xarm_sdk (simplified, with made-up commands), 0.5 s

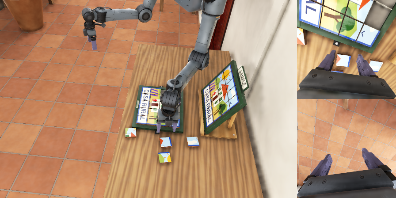R 539 -293 942, 0 0 -100, 0 100 0, 94. L 391 518 899, 0 -1 -100, -94 34 0, 67. Base. Camera 817 1173 1873, -31 -64 -71, -91 41 3
right.set_servo_cartesian([539.4, -292.6, 942.0, -180.0, 0.0, -180.0])
right.set_gripper_position(850)
left.set_servo_cartesian([390.6, 517.7, 898.9, -180.0, -0.3, -109.9])
left.set_gripper_position(606)
base.move(0.0, 0.0, 0.0)

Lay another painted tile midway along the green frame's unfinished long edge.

right.set_servo_cartesian([539.5, -292.6, 942.0, -180.0, 0.0, -180.0])
left.set_servo_cartesian([409.7, 559.5, 896.5, -180.0, 0.1, -107.7])
base.move(0.1, -0.2, 0.0)
